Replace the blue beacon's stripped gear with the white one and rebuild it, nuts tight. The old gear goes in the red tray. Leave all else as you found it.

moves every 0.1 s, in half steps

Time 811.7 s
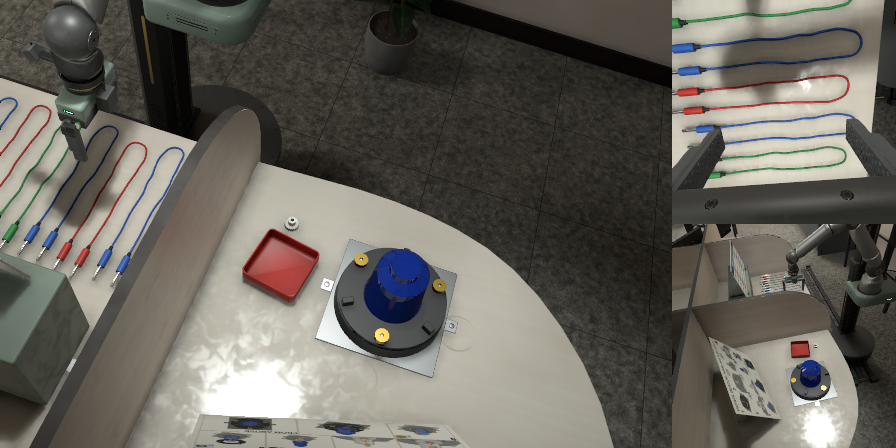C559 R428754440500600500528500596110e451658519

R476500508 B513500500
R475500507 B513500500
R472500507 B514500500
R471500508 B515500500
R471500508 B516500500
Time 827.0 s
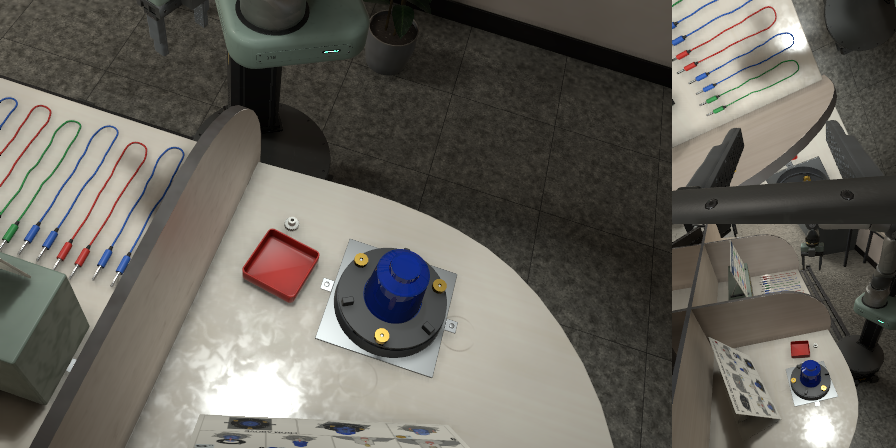C559 R470699447502600498561500579070e520648522

R600504488492518490464e537500534
R600508485492518490500e540502531
R601510484491518492500e542506528
R600512482491518492500e545508525
R600516482491516492500e545512522
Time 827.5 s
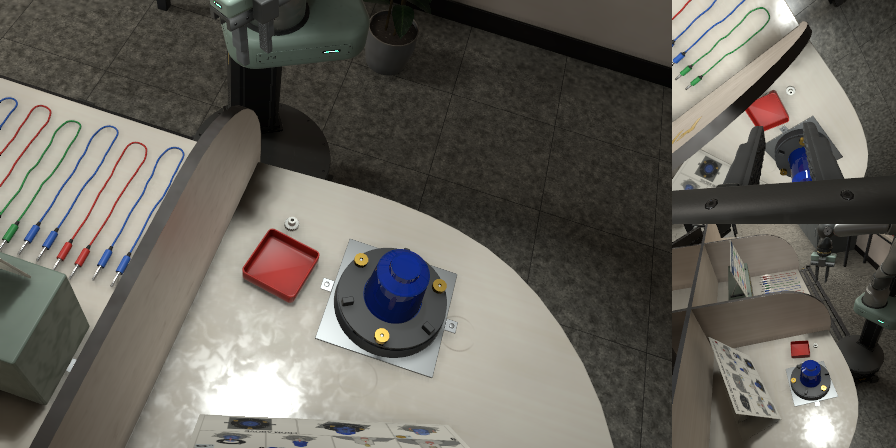C559 R498701443509599489574501567034e532650530

R598520481491516492500e545514519
R597524480491516492500e548518519
R595526478491516492500e548520516
R594530477490516491500e548522516
R594534477488516492500e549524517
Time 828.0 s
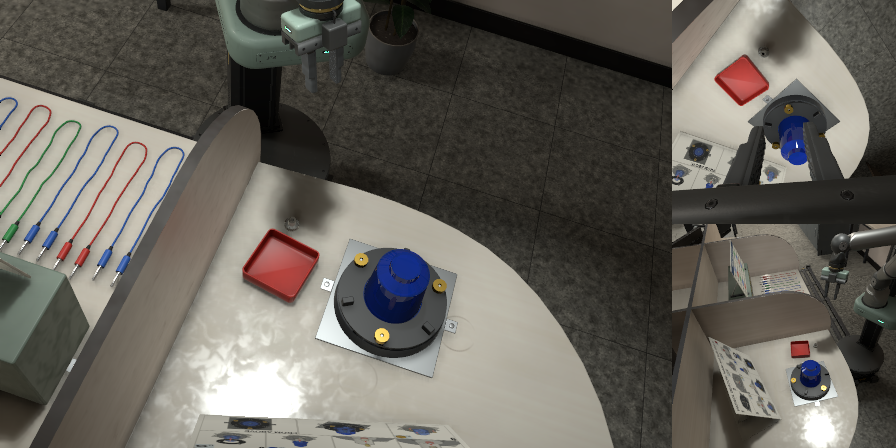C559 R525708437514597478584500555034e546655535

R591536477490516493500e549528515
R589540476488516492500e547530513
R586544473487516494500e547534513
R584548473487516494500e549536512
R581550473487516494500e550540510
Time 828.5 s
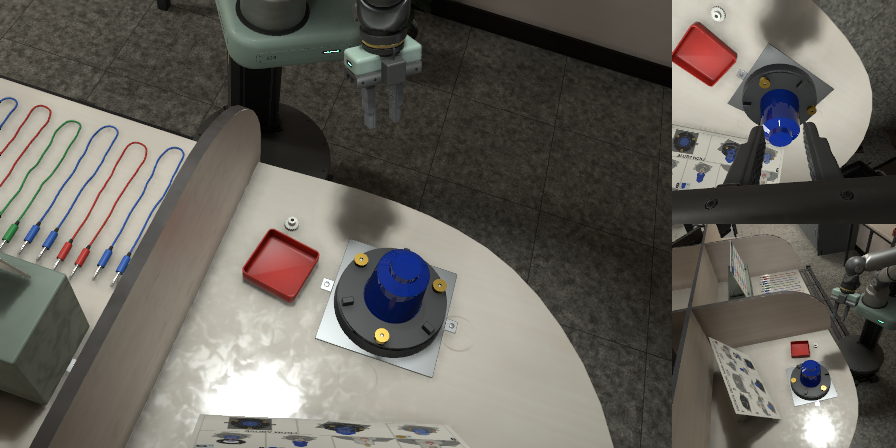C559 R550720430515593465591500541034e560664538

R577554472486516495500
R575560471486516495500
R571564470486516495500
R565566470483516495500e548558503
R561570469483516495500e550564502
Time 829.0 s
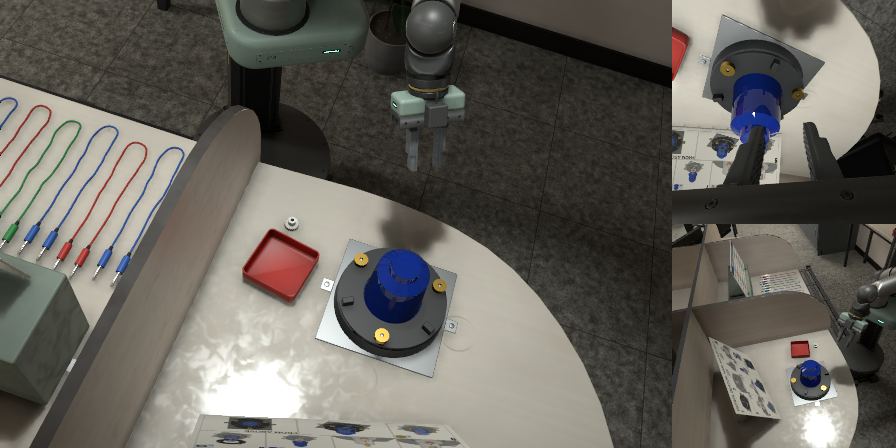C559 R570737421513586451597500526034e573678540

R555574469484516497500
R548578468484516497500
R542582468481516497500e541574497
R534580469483516498500e538578494
R526574472486514498500e529570492
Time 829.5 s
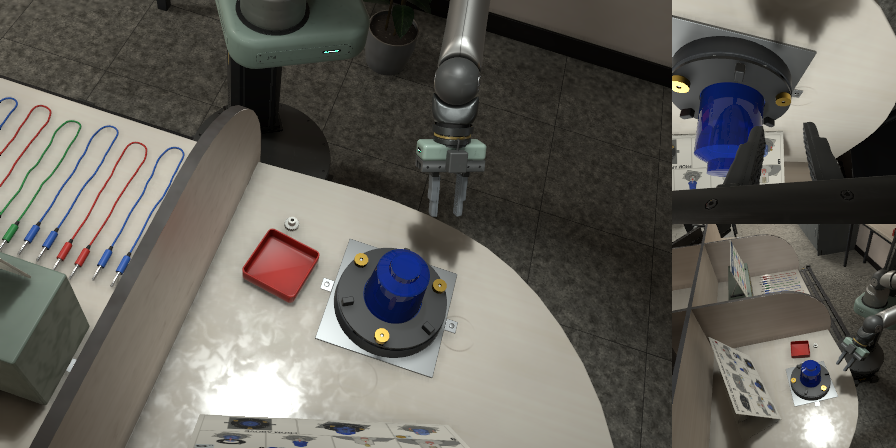C559 R583759413506577436600500510034e585698539

R513544482490508499500e515540495
R504514496e504512498
hold
hold
R500510479
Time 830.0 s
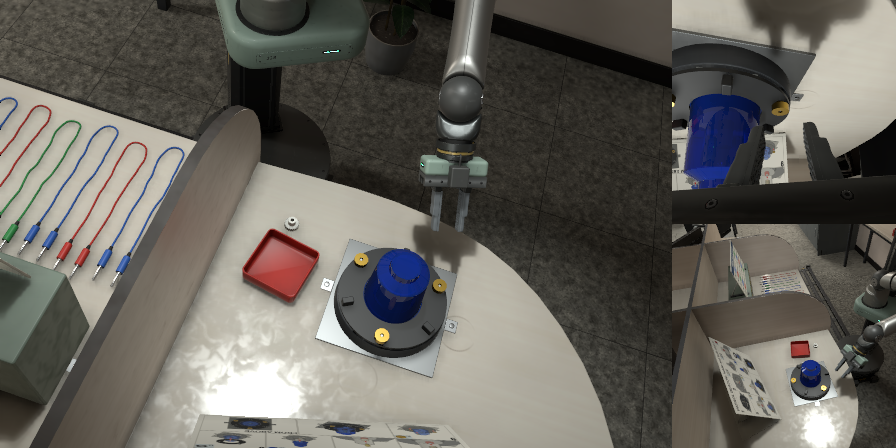C559 R585765410504574433600500506034e587703538

R499520456497500500500
R498528439496500499500
R498530434496500499500e496536439
R497530432494500500500e494538441
R499526442494498500500e493534451
